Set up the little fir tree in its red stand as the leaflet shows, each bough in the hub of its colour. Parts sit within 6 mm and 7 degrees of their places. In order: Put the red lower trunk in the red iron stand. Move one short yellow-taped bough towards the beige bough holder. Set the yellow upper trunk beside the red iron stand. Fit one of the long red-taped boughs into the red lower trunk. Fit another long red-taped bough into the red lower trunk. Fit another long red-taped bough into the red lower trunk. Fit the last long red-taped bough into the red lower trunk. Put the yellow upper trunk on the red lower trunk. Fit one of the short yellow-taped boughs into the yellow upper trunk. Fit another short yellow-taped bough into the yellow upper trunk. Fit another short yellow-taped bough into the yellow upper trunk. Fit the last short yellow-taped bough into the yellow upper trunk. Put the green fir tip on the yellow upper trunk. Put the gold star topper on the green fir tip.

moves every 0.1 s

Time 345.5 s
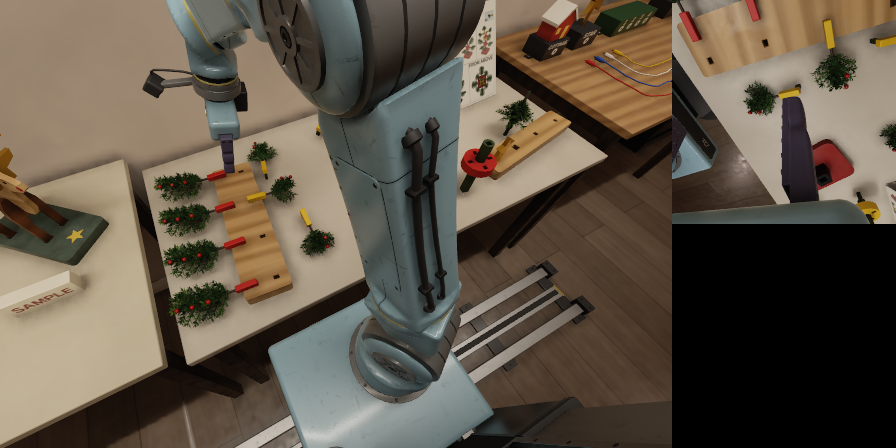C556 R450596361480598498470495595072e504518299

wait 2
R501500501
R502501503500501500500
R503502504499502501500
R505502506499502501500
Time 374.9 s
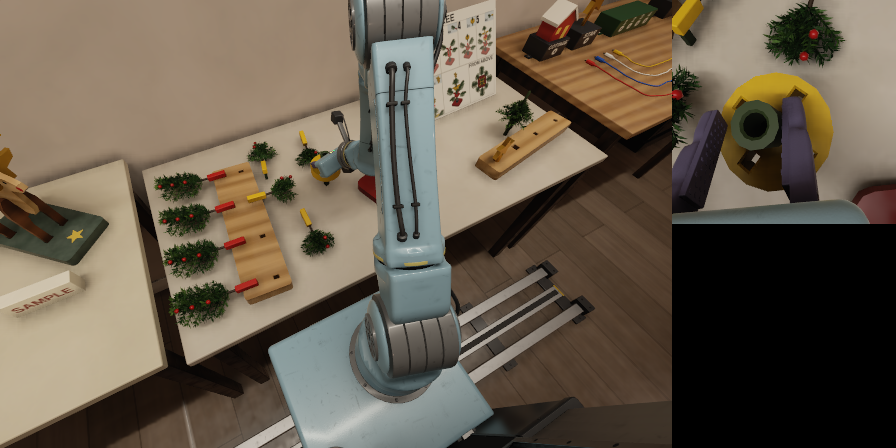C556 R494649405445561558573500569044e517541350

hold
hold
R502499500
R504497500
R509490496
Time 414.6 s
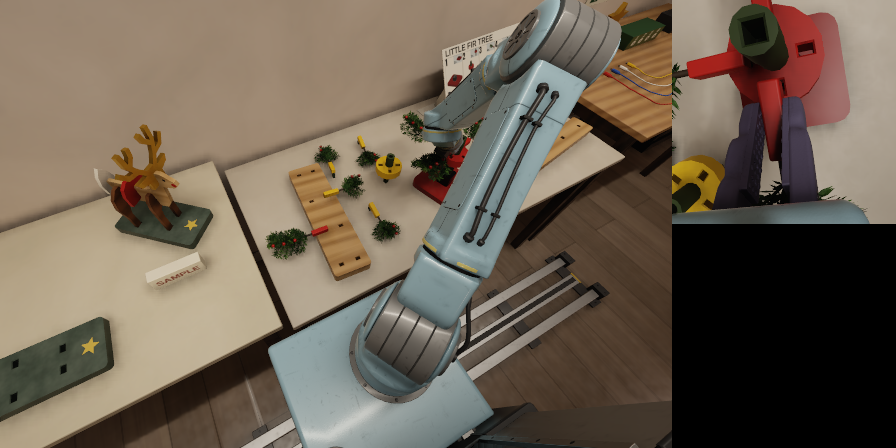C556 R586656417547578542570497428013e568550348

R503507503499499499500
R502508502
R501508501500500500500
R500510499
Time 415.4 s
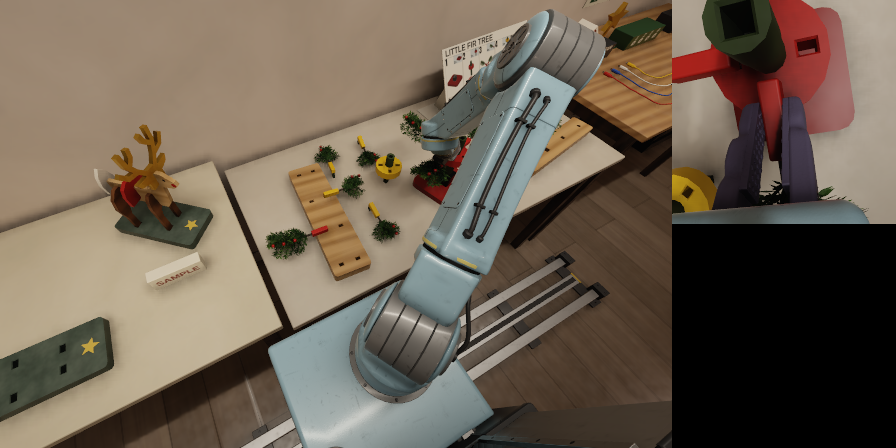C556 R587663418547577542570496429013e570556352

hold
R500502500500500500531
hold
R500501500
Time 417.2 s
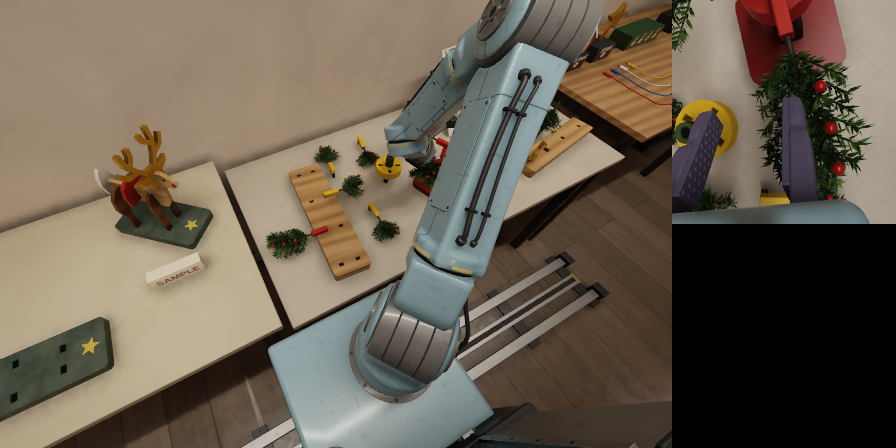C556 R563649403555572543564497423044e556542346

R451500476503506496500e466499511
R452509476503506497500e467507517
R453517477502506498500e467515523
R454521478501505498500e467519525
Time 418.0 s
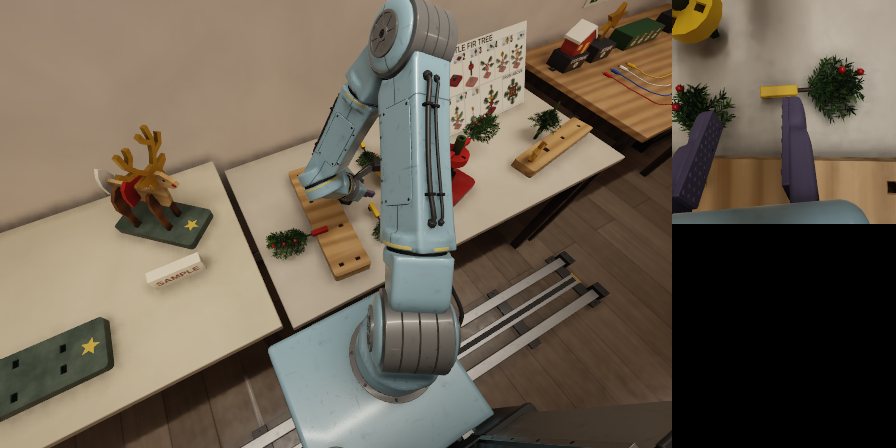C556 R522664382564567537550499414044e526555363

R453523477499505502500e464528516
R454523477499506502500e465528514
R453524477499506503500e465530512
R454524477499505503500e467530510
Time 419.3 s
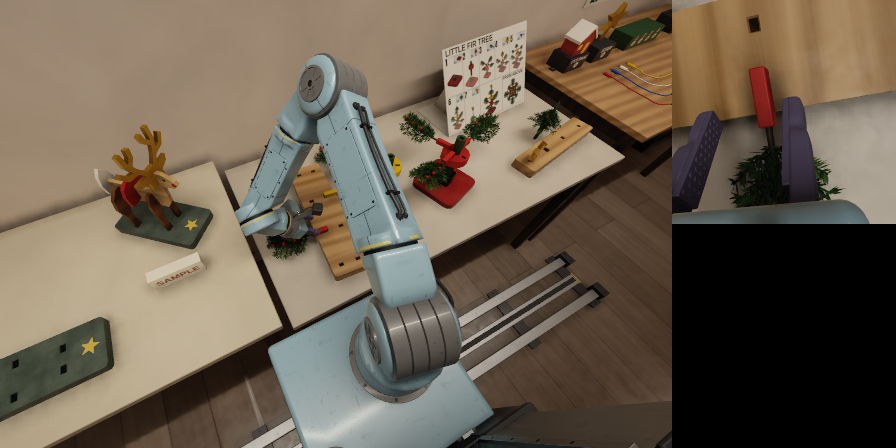C556 R488682366563573526538500407044e499579372

R507519509
R507520510
R505515509
R503508506
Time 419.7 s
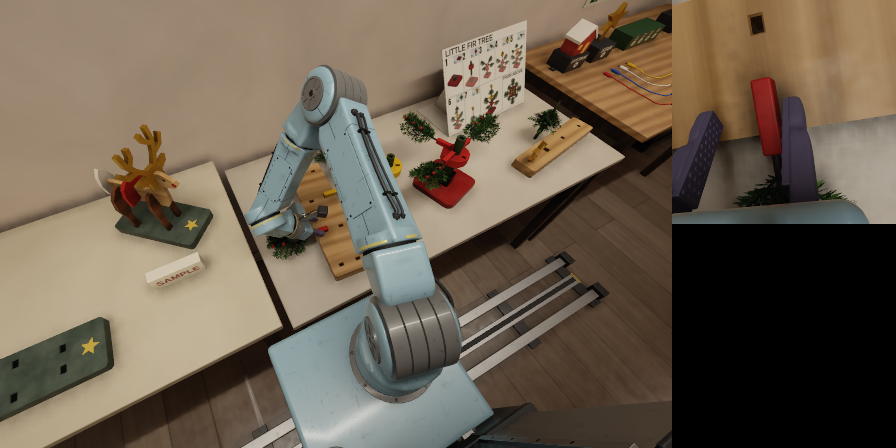C556 R491690370563573526538500407044e499585374

R501503503
R500501501
hold
hold
R500500500500500500460
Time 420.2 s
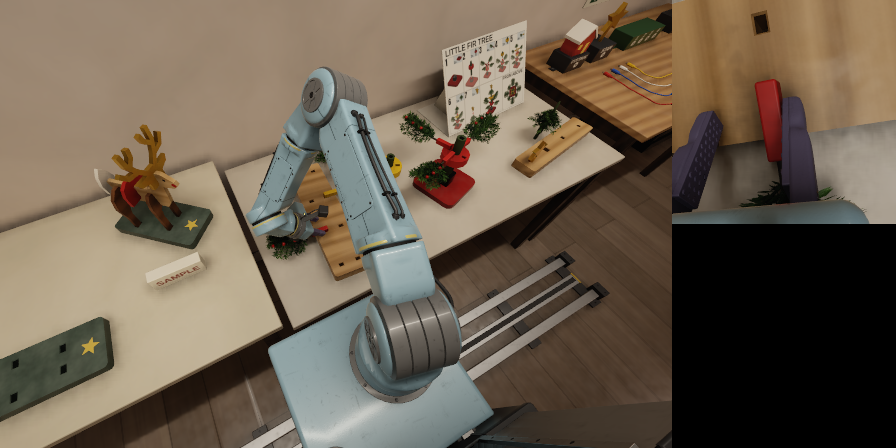C556 R491691371563573526538500407044e499586374

R500500500500500500460
R500500500500500500460
R500500500500500500466
hold
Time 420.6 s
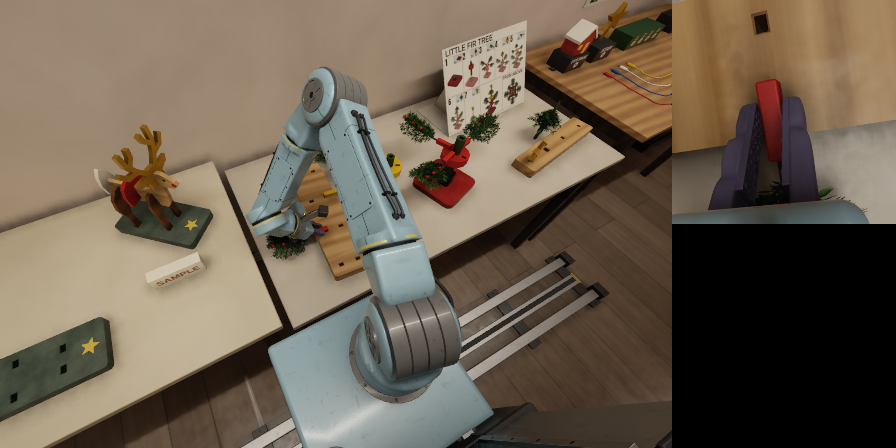C556 R491691371563573526538500407015e499586374

hold
R500499499
R500494499
R500487499e505491498
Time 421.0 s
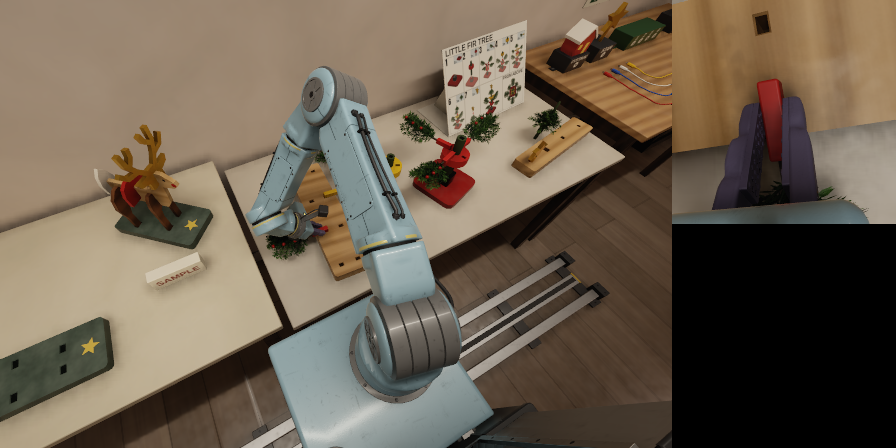C556 R491690371563573526538500408013e500585374

R500478500e508482496
R503471501499499500500e510474493
R512469506500494500500e516467491
R523471511500488500500e523465490
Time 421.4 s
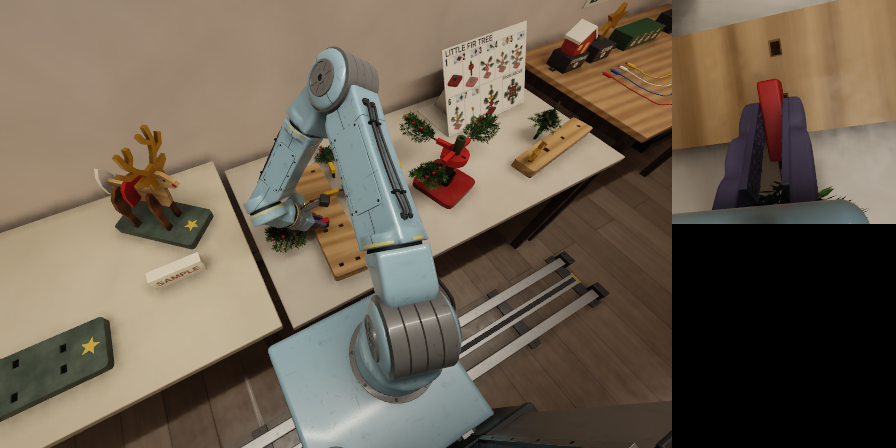C556 R493679372562573528542500409013e504575372

R533475516500484500500e530465489
R537477518500482501500e535466487
R538478518499481501500e538466484
R538478517499481501500e539467481
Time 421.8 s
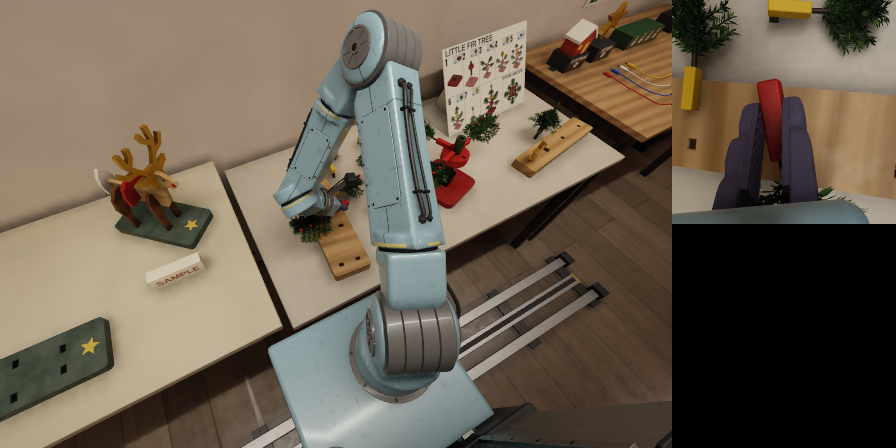C556 R508668379552574543564500423013e519559366

R539478518500481501500e541468478
R540477518500480501500e543469475
R539478517500481500500e543471472
R539477517500481500500e544473468
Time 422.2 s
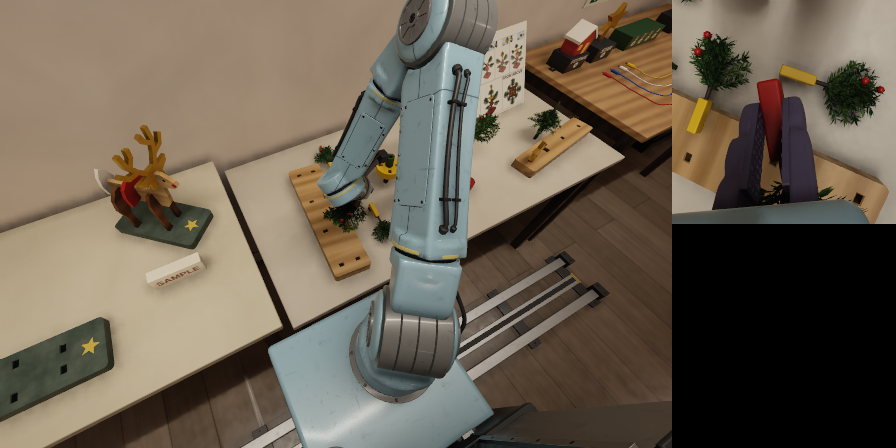C556 R525659386537574556583500445013e537546355

R539478517499481501500
R539478516499481501500
R540478517500480501500
R538478516500480500500
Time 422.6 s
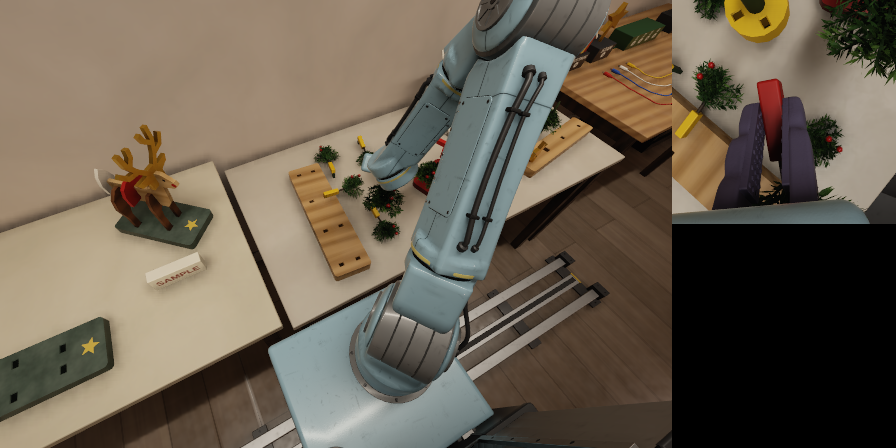C556 R542649393519575563596500471013e555536339

R533483513499484500500e540495468
R528489510499487501500e546504474
R528491511500487501500e546508476
R530495512500485500500e547514477
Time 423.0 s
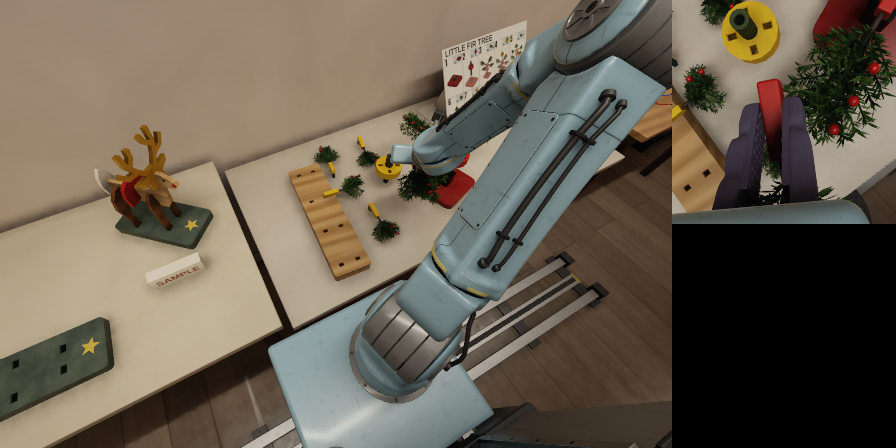C556 R555644398504576565600500494013e572536327

R535498514500482500500e549520477
R540502514499481501500e547524480
R540506514499481500500e540526486
R539509514500481500500
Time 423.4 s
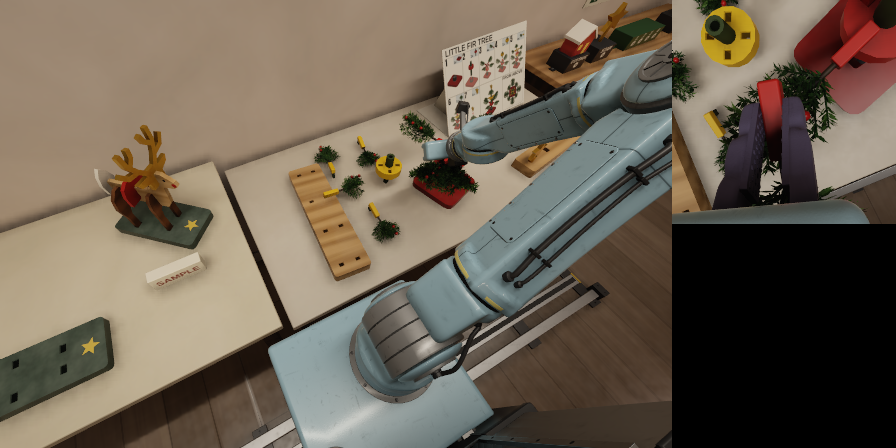C556 R571644404487576563598500521013e591545319

R540511514499480500500e521523503
R540513514499481500500e513520512
R538514514499481500500e507520519
R537515514499481500500e504522525
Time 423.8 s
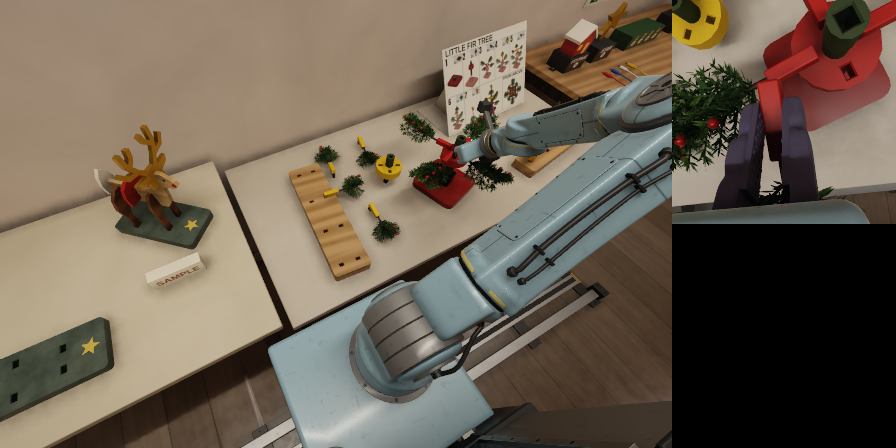C556 R587649409471577557589500545013e598555322

R535514514499481499500e501524529
R526512516500484499500e499523529
R515510516500488499500e499522524
R506506511500493500500
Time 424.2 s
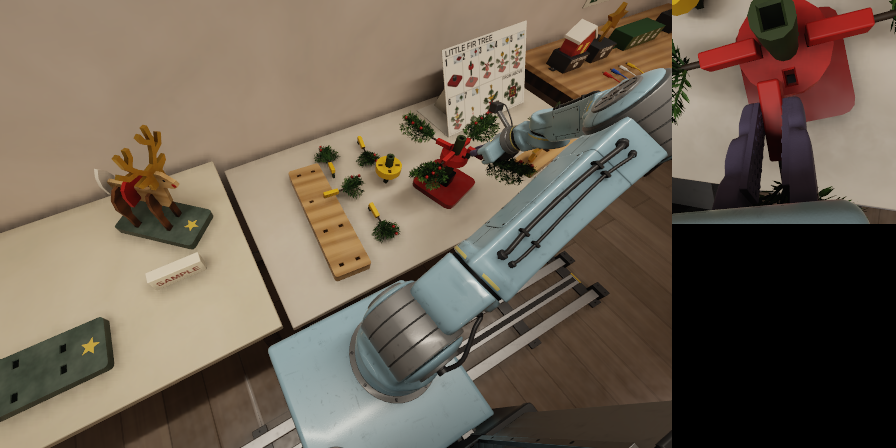C556 R600655416457577547573500568013e599565334

hold
hold
hold
R498501503499500499500
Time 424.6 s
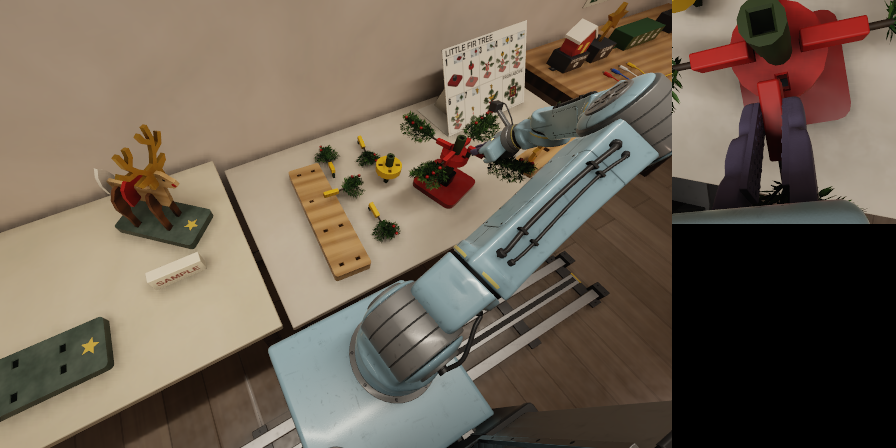C556 R601655418456577546572500570013e599566335

R497502505
R496505506499499500500
R498507505
R498508504
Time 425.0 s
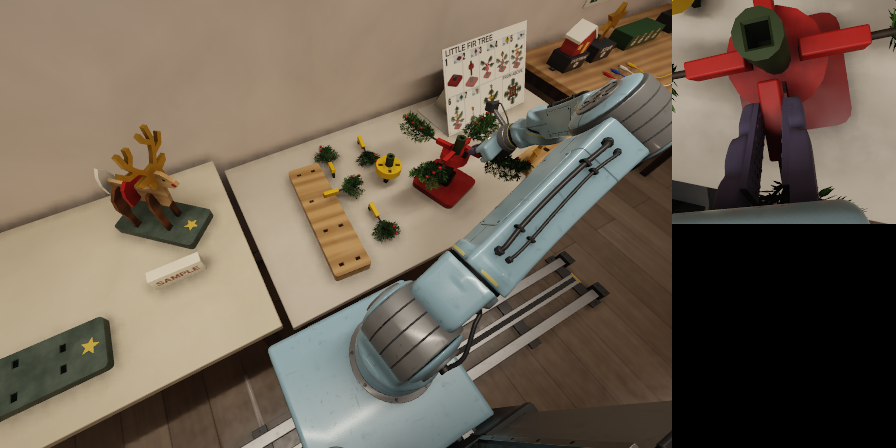C556 R600656420456578544571501570013e598568337

R499508501
R500510499
R500512500
R500510500
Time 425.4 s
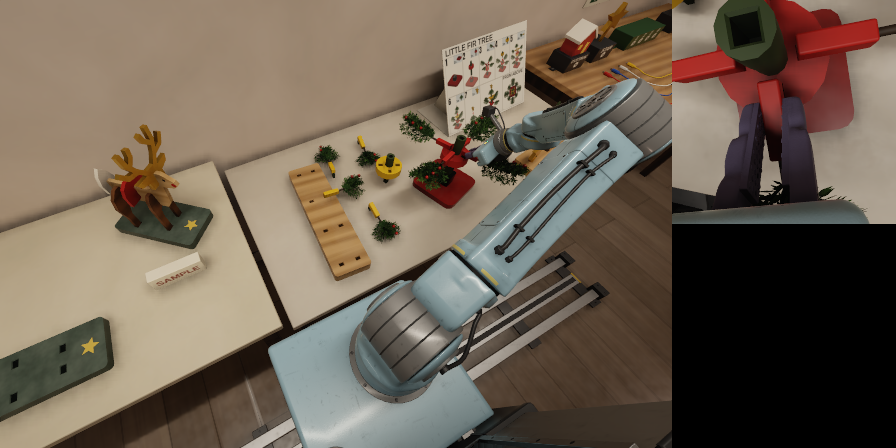C556 R600661420455578544571501570013e599571339

R500506500
R500503500
hold
hold
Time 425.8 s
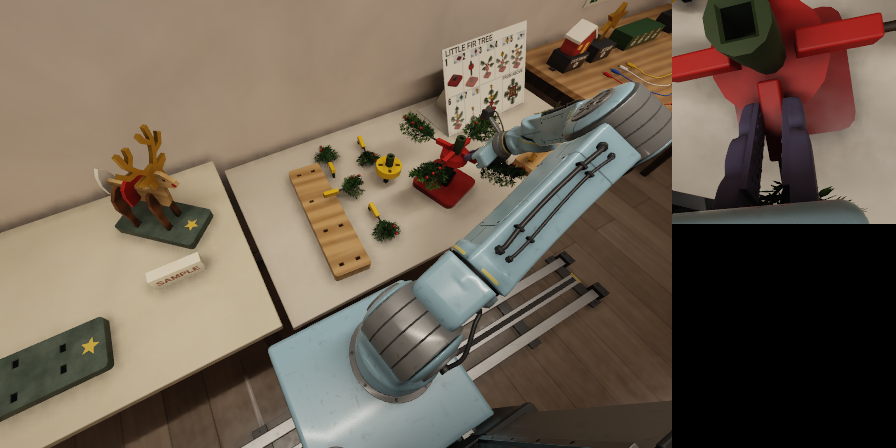C556 R600663420455578544571501570013e600572339

R500502500500500500540
R500502500500500500540
R500500500500500500538
R500499500
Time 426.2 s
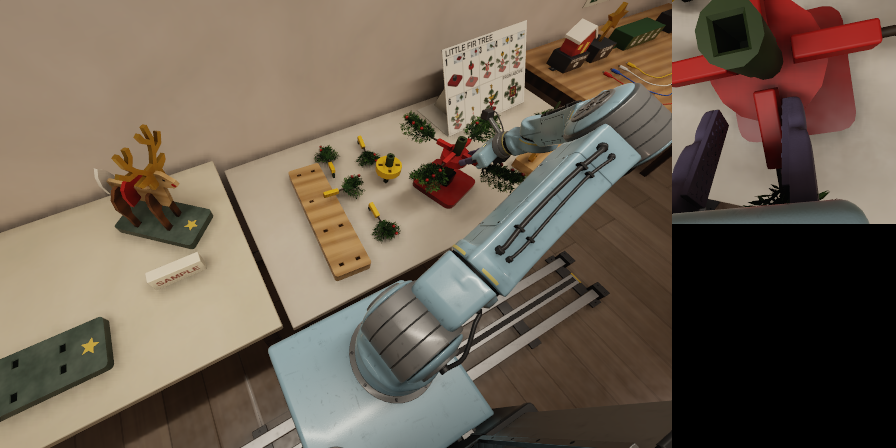C556 R600663420455577544571501570047e600572339

hold
hold
R501499500
R502497500
R506490499
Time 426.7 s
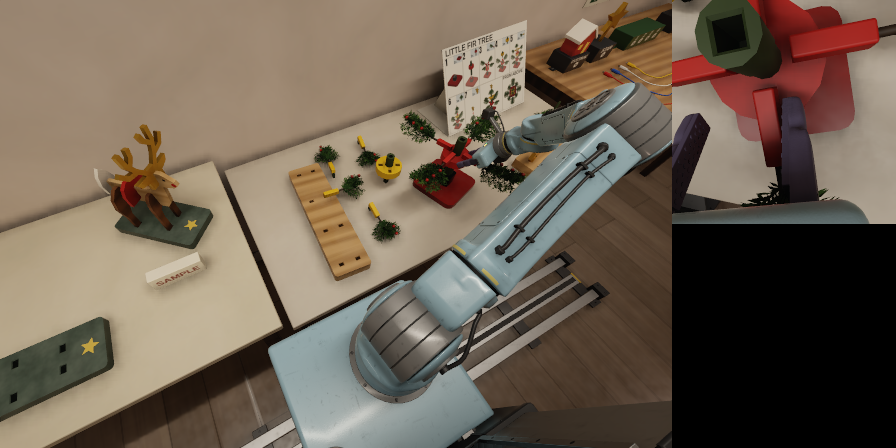C556 R600662420455578544571501570054e600572339

R511479496
R512466495
R509456495
R506450497e490473487
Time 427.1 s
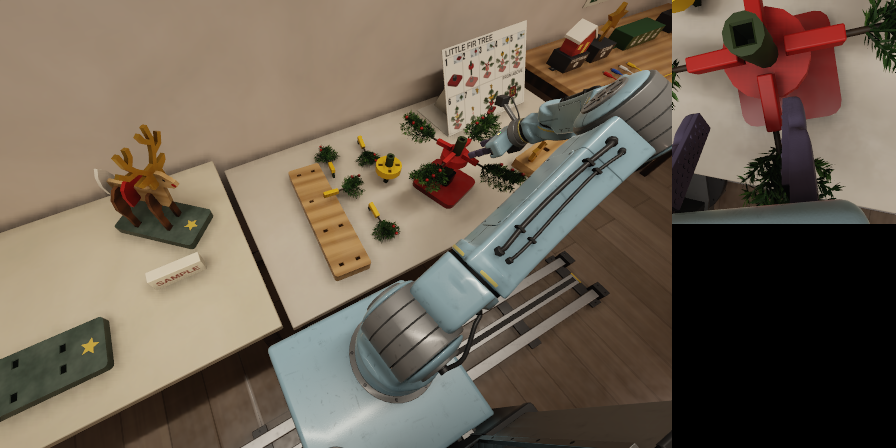C556 R604649418455578544571501570054e598565335

R503447498e489474488
R501453500e489478490
R499467501e492485494
R500481501e495492497
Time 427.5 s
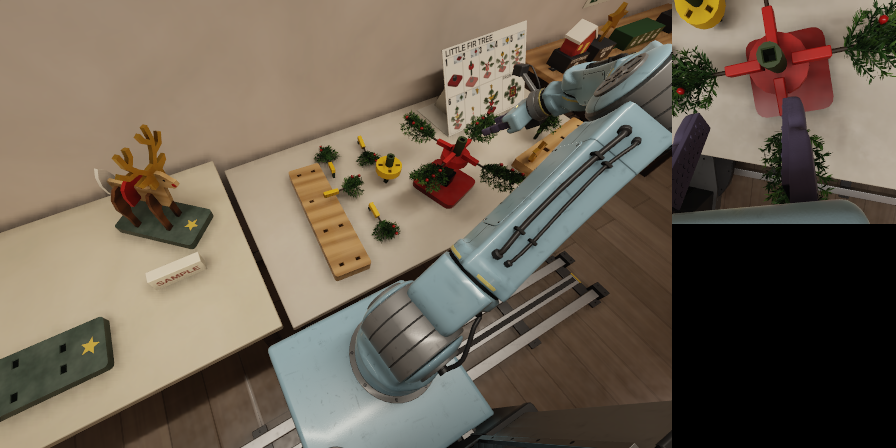C556 R605630418455578544571501570054e593555331

R500493500e498497499
hold
hold
hold
hold
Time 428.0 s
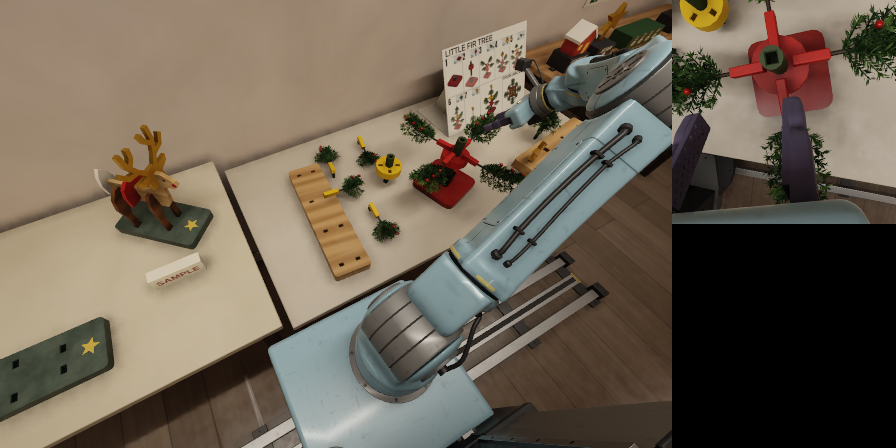C556 R605628418455578544571501570054e593555331

R499500501500501500500
R497500503
R495501506500502500500
R494502509501504501500
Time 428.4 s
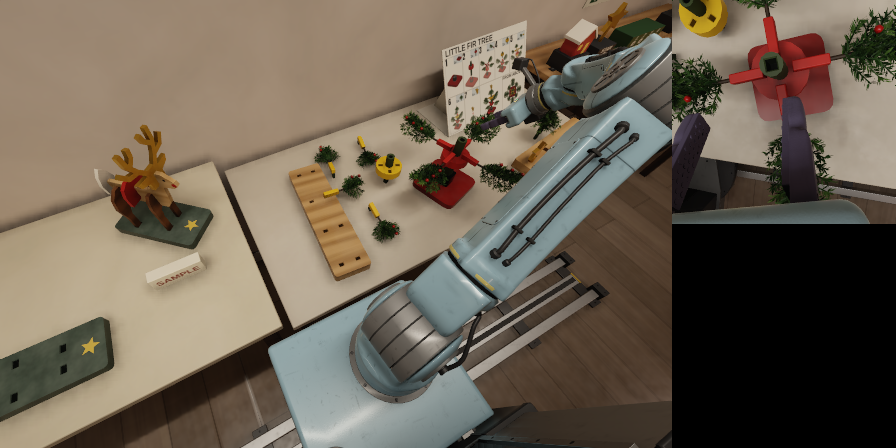C556 R604629420456577546573501569054e592554331

R492503510501505501500
R490503512501505501500e498501503
R487504514501506501500e497501504
R486505515501508502500e496500505
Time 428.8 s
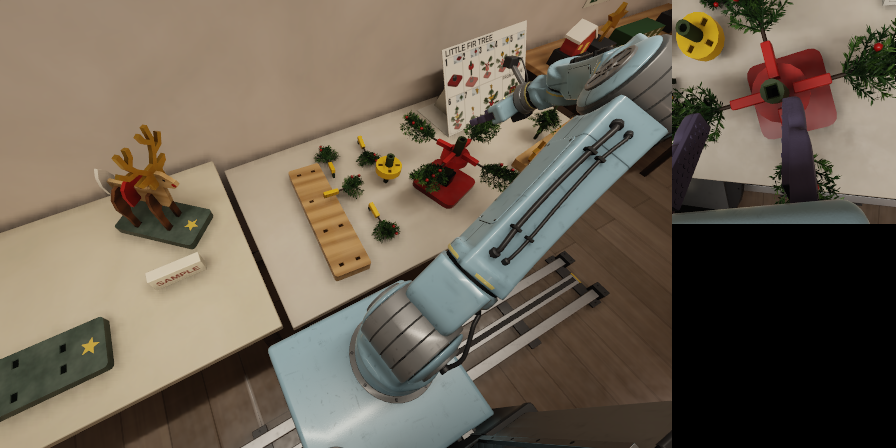C556 R599630425459576550578501562054e591555333

R485505516501509502500e494499506
R484505517502509502500e494500507
R482506517502510502500e493500507
R481506518501511502500e492500508
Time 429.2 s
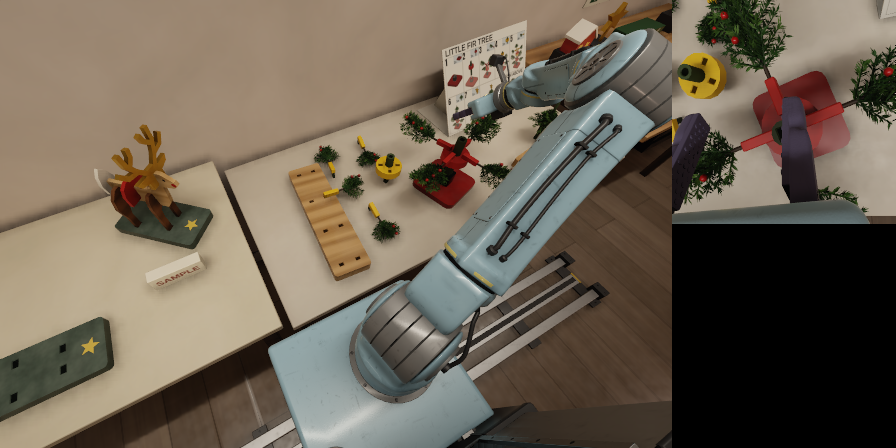C556 R593632432464574557586503552054e588555336

R480507517501512502500e492500509
R479508517501513502500e491499509
R479508515501513502500
R478508514501513503500
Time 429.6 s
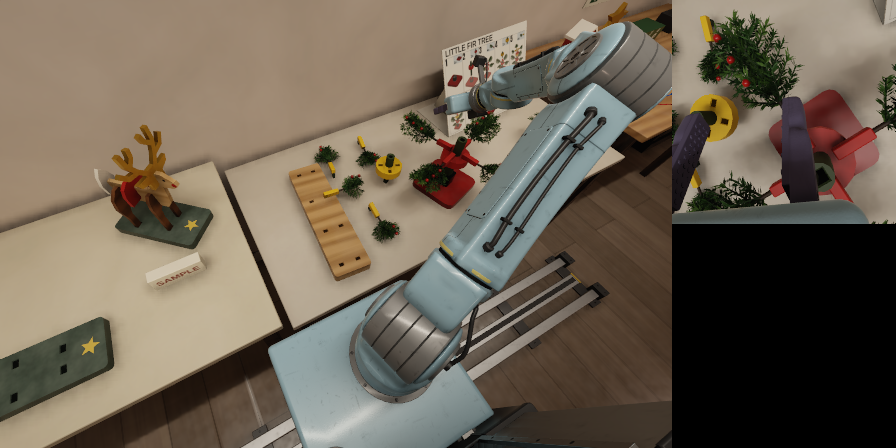C556 R583636440474572565594505532054e584554340

R479509513501514502500
R478510511500514502500
R478510508500514502500
R478509506500515501500
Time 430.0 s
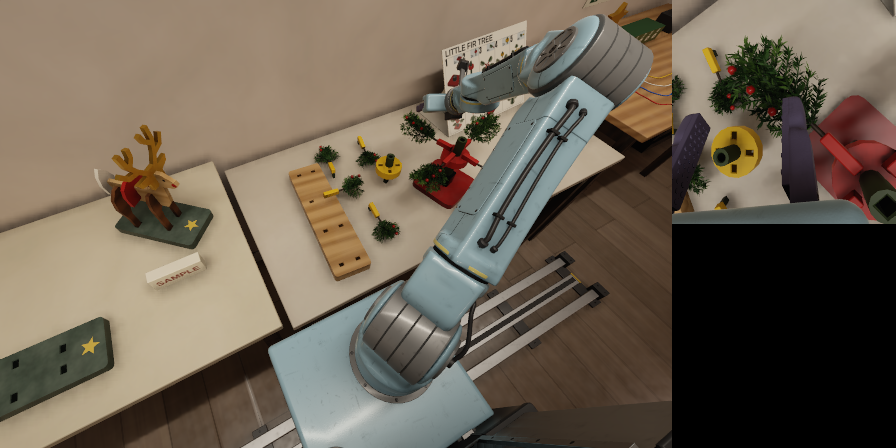C556 R573640444486571569599509511054e579554345

R479510504500515501500
R479510502500515500500e490501508
R481510499500515500500e488501509
R480509496500515500500e486499509
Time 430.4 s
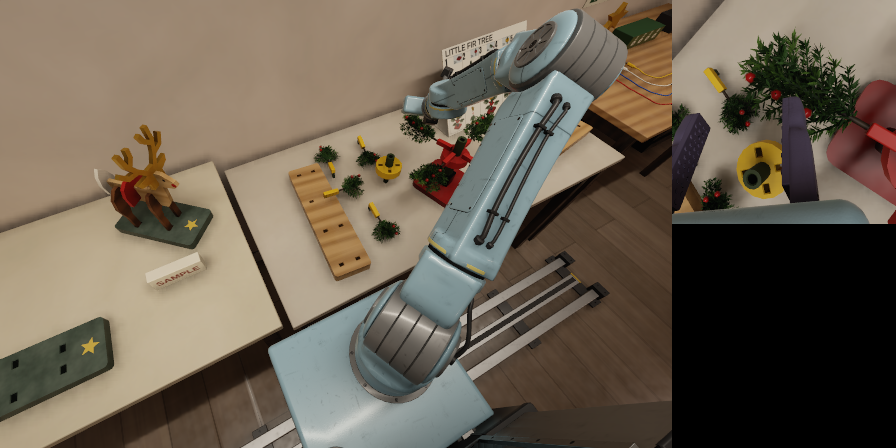C556 R565645445502571571599509489054e574555348

R482509494501515500500e486499508
R482508492501515499500e486500508
R483508490500514498500e486500508
R485507488500514498500e486499507
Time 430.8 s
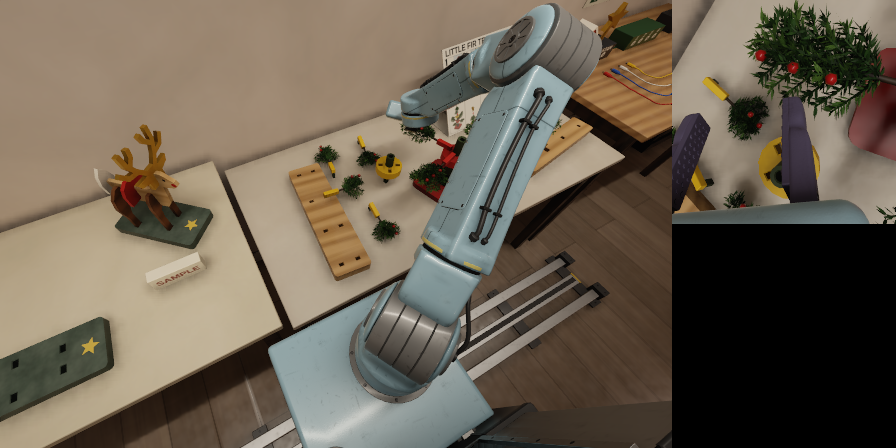C556 R558648442516570569595508470054e568554352

R486506486500513498500e487500507
R487505485500512498500e487500506
R488504484500512498500e487499506
R489504483501512497500e487500506
